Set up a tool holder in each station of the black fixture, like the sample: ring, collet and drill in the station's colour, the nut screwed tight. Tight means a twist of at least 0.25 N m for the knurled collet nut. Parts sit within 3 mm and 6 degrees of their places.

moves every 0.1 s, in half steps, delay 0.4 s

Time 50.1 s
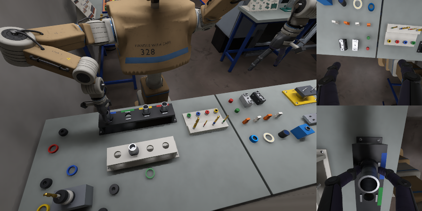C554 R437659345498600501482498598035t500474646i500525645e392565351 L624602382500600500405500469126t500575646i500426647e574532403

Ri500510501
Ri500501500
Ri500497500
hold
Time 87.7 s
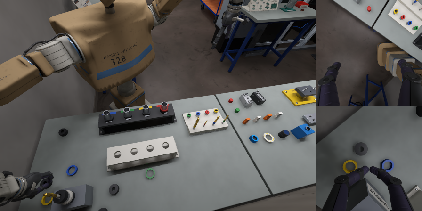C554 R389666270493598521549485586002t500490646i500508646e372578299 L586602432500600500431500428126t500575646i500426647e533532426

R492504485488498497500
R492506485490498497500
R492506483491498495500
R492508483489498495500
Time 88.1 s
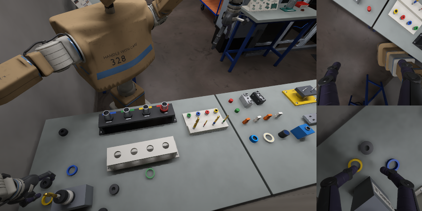C554 R387667266495599513548491587054t500464646i500534647e368579301 L586602432500600500431500428126t500575646i500426647e533532426

R492510485488498497500
R493514488490500497500
R494516490492500498500
R495508495
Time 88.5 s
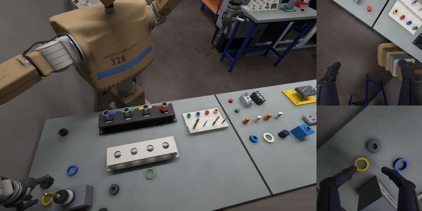C554 R386670261498600506547495588055t500464646i500535647e366581302 L586602432500600500431500428126t500575646i500426647e533532426

R498500499498498499500
hold
hold
R503514503
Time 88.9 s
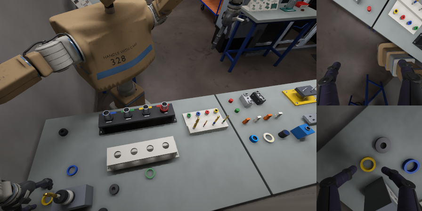C554 R385673258499600501546500589055t500464646i500535647e365582303 L586602432500600500431500428126t500575646i500426647e533532426

R506532502499500498500
R504536501e512516493
R499528502e510518493
R499514504
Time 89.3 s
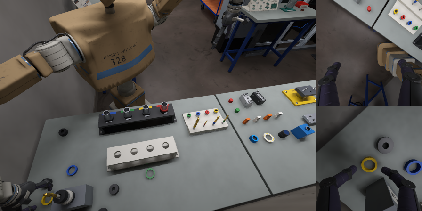C554 R384674258500600500545500589055t500464646i500535647e365582302 L586602432500600500431500428126t500575646i500426647e533532426

R501502504
hold
Rt500505500i500495500
hold
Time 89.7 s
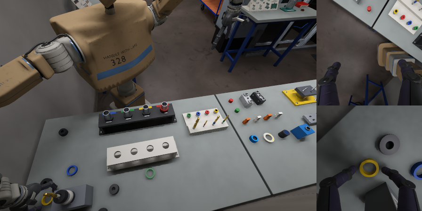C554 R385681257500600500545500589055t500464646i500535647e367585302 L586602432500600500431500428126t500575646i500426647e533532426

Rt500505500
Rt500505500i500495500
Rt500505500i500495500
Rt500505500
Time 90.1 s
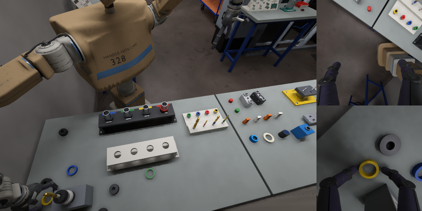C554 R385682258501600500545500589054t500464646i500535646e367585302 L586602432500600500431500428126t500575646i500426647e533532426

Rt500505500i500495500
Rt500506498i500491498
Rt500512496i500481495
Rt500517494i500473491
hold
Rt500517495i500473491
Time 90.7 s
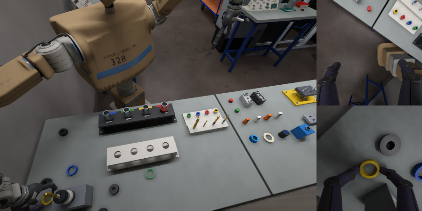C554 R385681257501600500545500589041t500472646i500530647e367585302 L586602432500600500431500428126t500575646i500426647e533532426

hold
hold
R499488502
R499478502
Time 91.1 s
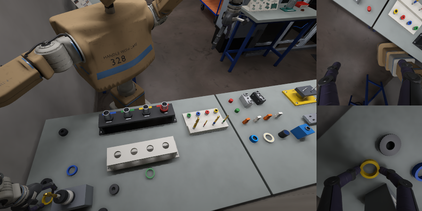C554 R385682258501600500545500589038t500474646i500528646e367585302 L586602432500600500431500428126t500575646i500426647e533532426

R499468504
R500462506502502501500
R501456513505502504500
R500456521509504505500
R503462534517506507500
R507470548521510508500
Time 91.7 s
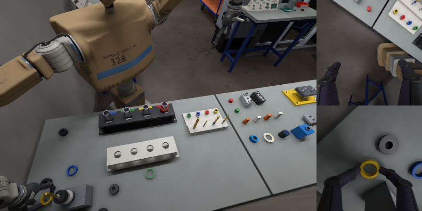C554 R385677258501600500546500589038t500474646i500528646e365584303 L586602432500600500431500428126t500575646i500426647e533532426

R525474557519514507500
R540478563515518506500
R551480562509522507500
R556480558503524505500
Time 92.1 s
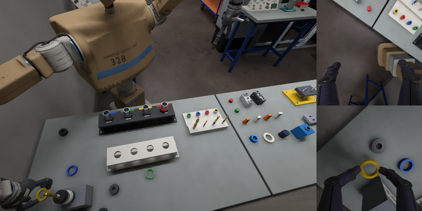C554 R385669263497600509549494587038t500474646i500528646e366582302 L586602432500600500431500428126t500575646i500426647e533532426

R561480555499524504500
R562482553498520501500e514482496
R564480551496518501500
R566476548495516503500
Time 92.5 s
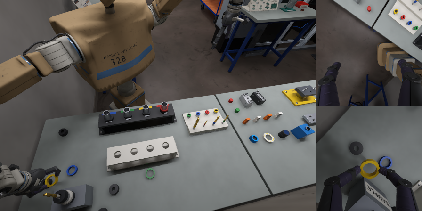C554 R393666274494598517559490580038t500474646i500528646e367579302 L586602432500600500431500428126t500575646i500426647e533532426

R566472546497508503500
R566468546499498502500
R565464543501484498500
R565462543501474498500
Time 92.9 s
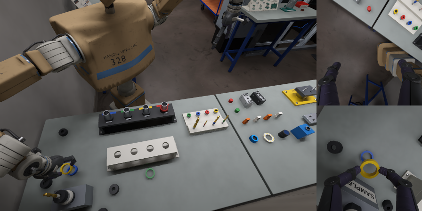C554 R406662284494599514571494570038t500474646i500528646e368576301 L586602432500600500431500428126t500575646i500426647e533532426

R566462548501470498500
R566466552501468496500e567464492
R569470557501468496500e570460495
R576470561499468496500e581454500
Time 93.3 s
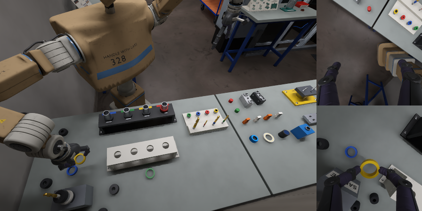C554 R420656293492599512570497571038t500474646i500528646e377571298 L586602432500600500431500428126t500575646i500426647e533532426

R580472564497468495500e587450508
R580474568497468495500e590456513
R579474572500468494500e592464520
R577476572500470494500
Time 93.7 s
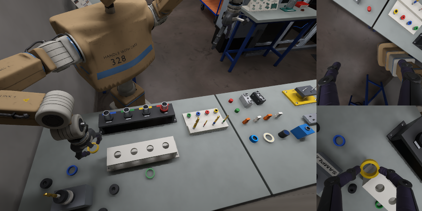C554 R436649304491599509549497587038t500474646i500528646e395560296 L586602432500600500431500428126t500575646i500426647e533531426

R577476574498470493500
R576478576498470493500
R571480578500472494500
R571480580500472494500
